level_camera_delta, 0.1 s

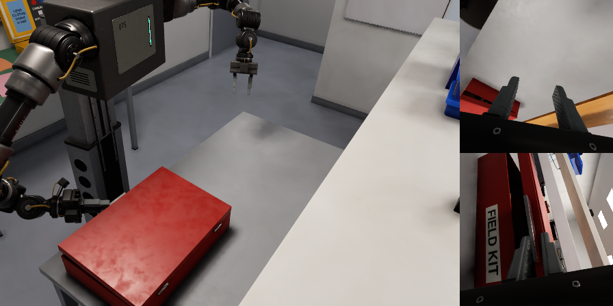R -336 828 786, 97 11 20, 13 -99 -8, 15. L 95 680 1334, -2 91 -41, 100 1 -2, 49. Base. Camera 941, 4 60 80, 100 -7 0

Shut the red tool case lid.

R499511500498501498499 L500500500 B500500500
